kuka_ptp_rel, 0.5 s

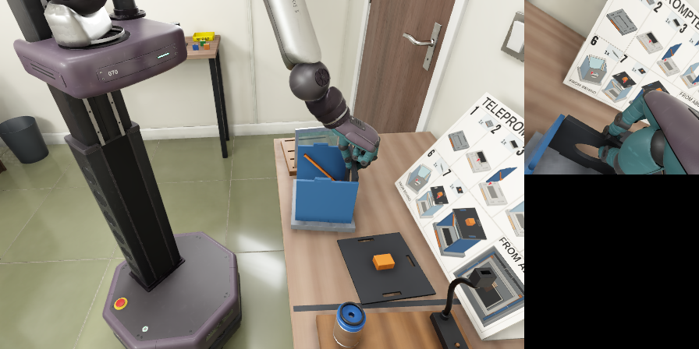R joints -40 65 -19 95 -42 -23 51, 550 266 142, -2 3 -100, 86 52 0, 0, tips 15 36 124, 22 51 126, 8 52 124, -10 41 59, -20 38 54. Torso joints 879. Base. Camera 767 -311 592, -51 59 -63, 78 63 -4

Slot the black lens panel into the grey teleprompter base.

PTP_REL {A1 -0.34, A2 1.03, A3 -0.31, A4 -0.31, A5 1.06, A6 -0.56, A7 -0.49}
